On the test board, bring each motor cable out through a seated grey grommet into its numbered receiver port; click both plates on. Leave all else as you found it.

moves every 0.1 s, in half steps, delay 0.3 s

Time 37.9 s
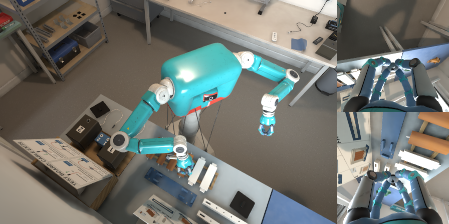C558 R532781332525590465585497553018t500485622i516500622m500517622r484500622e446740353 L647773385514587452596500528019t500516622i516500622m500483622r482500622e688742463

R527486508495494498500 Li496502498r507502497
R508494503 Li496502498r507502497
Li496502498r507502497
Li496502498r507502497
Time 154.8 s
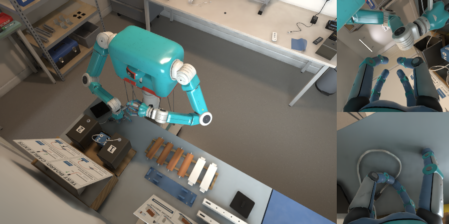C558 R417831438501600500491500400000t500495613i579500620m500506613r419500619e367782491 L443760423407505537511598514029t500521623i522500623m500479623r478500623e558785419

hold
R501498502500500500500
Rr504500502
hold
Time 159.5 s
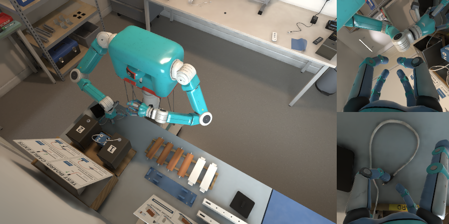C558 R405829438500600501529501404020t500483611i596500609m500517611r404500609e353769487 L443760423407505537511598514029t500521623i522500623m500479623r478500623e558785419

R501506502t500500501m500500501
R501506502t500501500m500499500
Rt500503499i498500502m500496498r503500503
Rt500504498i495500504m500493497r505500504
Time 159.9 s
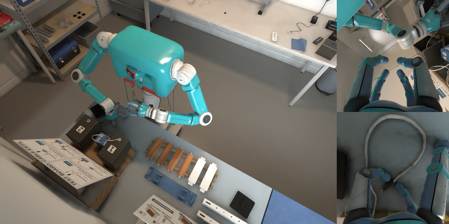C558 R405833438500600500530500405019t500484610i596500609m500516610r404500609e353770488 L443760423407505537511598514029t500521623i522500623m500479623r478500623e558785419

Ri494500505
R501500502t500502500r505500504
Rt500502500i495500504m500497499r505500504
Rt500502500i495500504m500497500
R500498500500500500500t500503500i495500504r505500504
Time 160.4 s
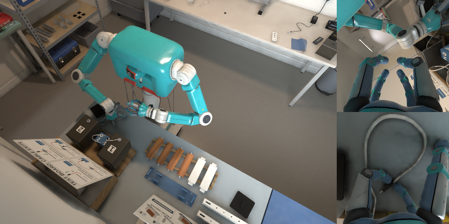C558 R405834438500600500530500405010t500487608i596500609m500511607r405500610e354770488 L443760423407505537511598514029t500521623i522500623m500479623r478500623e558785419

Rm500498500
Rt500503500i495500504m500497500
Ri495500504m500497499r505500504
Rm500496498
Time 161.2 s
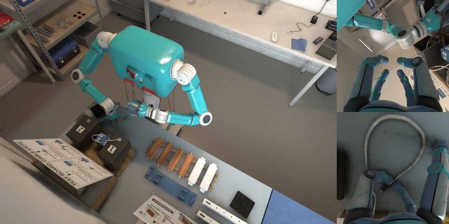C558 R405833438501600500530500405003t500491608i594500610m500508608r406500611e354770488 L443760423407505537511598514029t500521623i522500623m500479623r478500623e558785419

Ri495500504r505500504
Ri495500504r505500504
Rt500503498
Ri495500504
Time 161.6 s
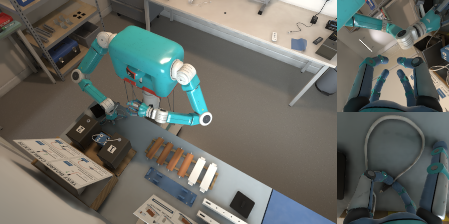C558 R405833438501600500530500405002t500492609i594500611m500508609r407500611e353770488 L443760423407505537511598514029t500521623i522500623m500479623r478500623e558785419

Rr505500504
R500496500t500504498m500493496
R500488500t500505497m500493495r506500504
R501480502i495500504m500492495r507500505
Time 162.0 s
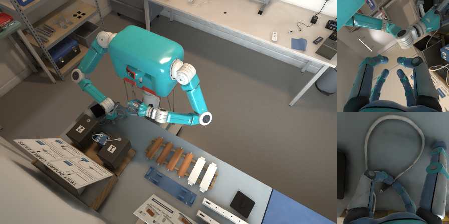C558 R405833438501600500530500405002t500492609i593500611m500508609r407500612e353770488 L443760423407505537511598514029t500521623i522500623m500479623r478500623e558785419

R502466506t500504498i495500504m500493496
R503456507497500503500t500502499i494500504m500496498r506500504
R502452506493496509500t500502500i496500503m500497499r504500502
R496454501488492518500t500502499i499500501m500497498r502500501
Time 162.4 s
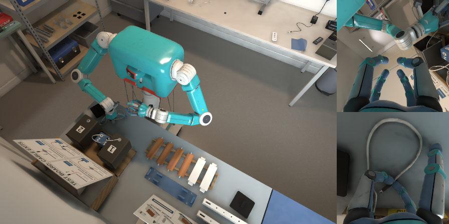C558 R405830438501600500530500405001t500492609i589500614m500508609r413500616e353770488 L443760423407505537511598514029t500521623i522500623m500479623r478500623e558785419

R490464497482490525500i499500500
R488478496479488528500i502500499m500496498r501500500
R487484494479488528500
R486484493479488528500
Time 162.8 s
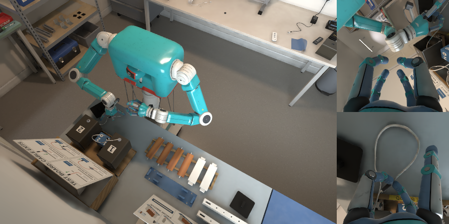C558 R405821439491599493534496406002t500492610i586500617m500508610r418500619e351767486 L443760423407505537511598514029t500521623i522500623m500479623r478500623e558785419

R486482493479488528500
R486484493480488530500
R485484495478488531500
R484484493477488529500
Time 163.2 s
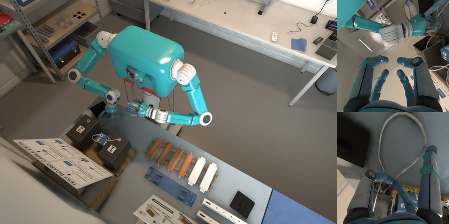C558 R401818437473593476543489411002t500492610i585500617m500507611r419500619e351764484 L443760423407505537511598514029t500521623i522500623m500479623r478500623e558785419

R485486495479488528500
R484486493479488528500
R486484493477488529500
R484486493477488529500e506490483
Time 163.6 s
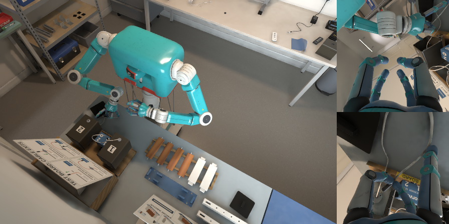C558 R397815435457580458554486417002t500492610i586500617m500507611r419500619e352763481 L443760423407505537511598514029t500521623i522500623m500479623r478500623e558785419

R484486493479488528500
R484486493480488530500
R484486493480488530500
R484488493479488528500
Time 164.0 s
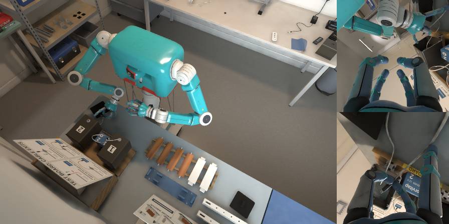C558 R394812433447561442564485425001t500492610i586500617m500507611r419500619e353761478 L443760423407505537511598514029t500521623i522500623m500479623r478500623e558785419

R484488493479488528500e502512510
R483488494477488529500e497522525
R481490497477488529500e496518523
R483488494479488528500e498510516
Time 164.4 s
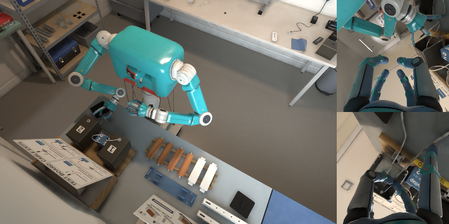C558 R390809431442539429574488433001t500492610i586500617m500507611r419500619e354760475 L443760423407505537511598514029t500521623i522500623m500479623r478500623e558785419

R486488493479488528500e496508512
R486490493481488527500e495510515
R488492496485490521500e495510519
R490494497489494515500e494510522
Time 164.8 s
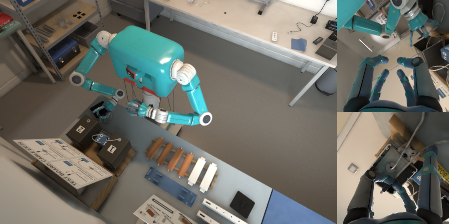C558 R386806429443514419581494442001t500492610i586500617m500507611r419500619e353763479 L443760423407505537511598514029t500521623i522500623m500479623r478500623e558785419

R496496500493496509500e497508514
hold
R500496500500500500500
hold
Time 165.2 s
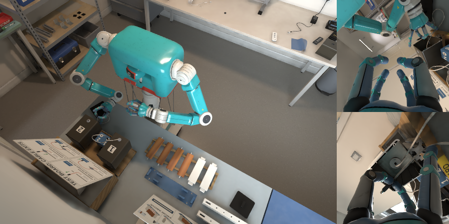C558 R384805428447498415585500447001t500492610i586500617m500507611r419500619e352765483 L443760423407505537511598514029t500521623i522500623m500479623r478500623e558785419

Ri503500498m500496497
hold
Ri496500502
Rt500503498i493500504
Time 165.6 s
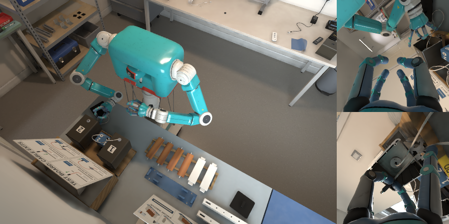C558 R384804428447497415585500447001t500492610i586500617m500507611r419500619e352766484 L443760423407505537511598514029t500521623i522500623m500479623r478500623e558785419

hold
Ri493500504
Ri493500504
Ri493500503
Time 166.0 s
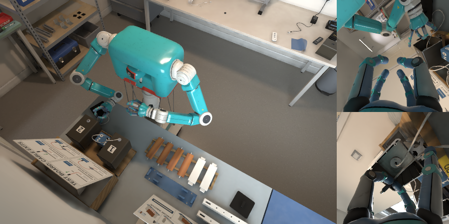C558 R384804428447497415585500447001t500492610i582500619m500507611r419500619e352766484 L443760423407505537511598514029t500521623i522500623m500479623r478500623e558785419

Ri493500503
Ri493500503
Ri493500503
hold
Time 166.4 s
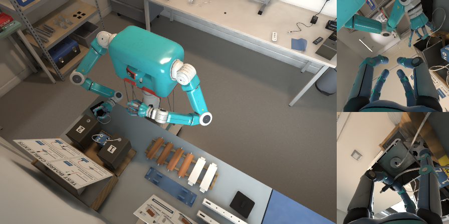C558 R384804428447497415585500447001t500492610i574500623m500507611r419500619e352766484 L443760423407505537511598514029t500521623i522500623m500479623r478500623e558785419

hold
Ri503500499
Ri499500500
Ri492500502
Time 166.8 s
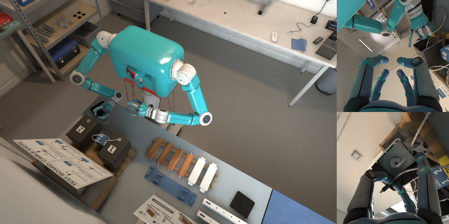C558 R384804428447497415585500447001t500492610i567500626m500507611r419500619e352766484 L443760423407505537511598514029t500521623i522500623m500479623r478500623e558785419

Ri492500502
Ri492500502
Ri492500502
Ri492500502
Ri492500501
Ri492500501
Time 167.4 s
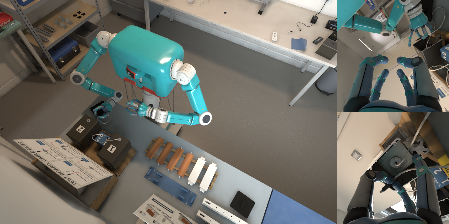C558 R384804428447497415585500447001t500492610i561500628m500507611r419500619e352766484 L443760423407505537511598514029t500521623i522500623m500479623r478500623e558785419

hold
hold
Ri503500499
Ri503500499
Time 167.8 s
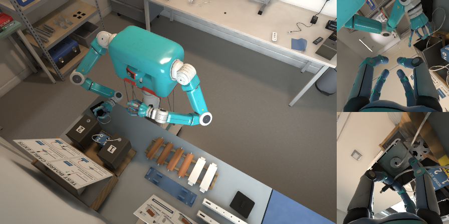C558 R384804428447497415585500447001t500492610i552500629m500507611r419500619e352766484 L443760423407505537511598514029t500521623i522500623m500479623r478500623e558785419

hold
Ri503500499
Ri503500499
hold
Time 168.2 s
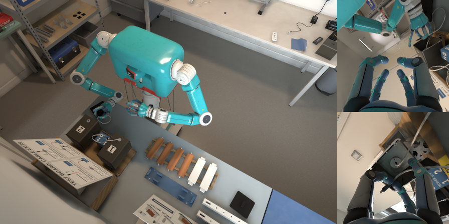C558 R384804428447497415585500447001t500492610i552500629m500507611r419500619e352766484 L443760423407505537511598514029t500521623i522500623m500479623r478500623e558785419

hold
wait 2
R494496490507500495500i505500497e491498510
R488494477515500490500e482494520
R484494472519500488500e479492523
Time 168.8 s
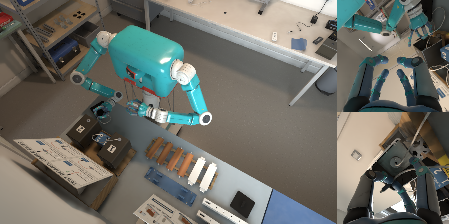C558 R384804428447497415585500447001t500492610i555500628m500507611r419500619e352766484 L443760423407505537511598514029t500521623i522500623m500479623r478500623e558785419

R485494469517500489500i502500498e482490520
R483494468513500490500i499500499e484486509
R480494467510500494500i498500499
R479494465
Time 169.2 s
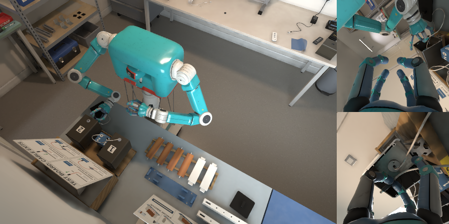C558 R381804423447509415585500447001t500492610i559500625m500507611r419500619e349764487 L443760423407505537511598514029t500521623i522500623m500479623r478500623e558785419

R476494462
R474492461i497500502
R474488463
R487484479493500503500i486500504m500497498
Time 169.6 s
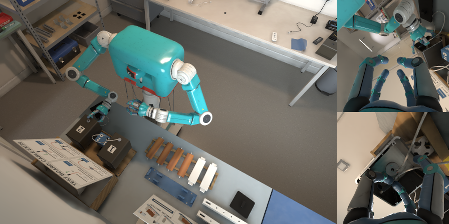C558 R379804418449520417585500448001t500492610i563500621m500507611r419500619e346762488 L443760424407505537511598514029t500521623i522500623m500479623r478500623e558785419

R490478485i484500505m500496497
R490478487
R492476490488500507500
R495474493481500512500
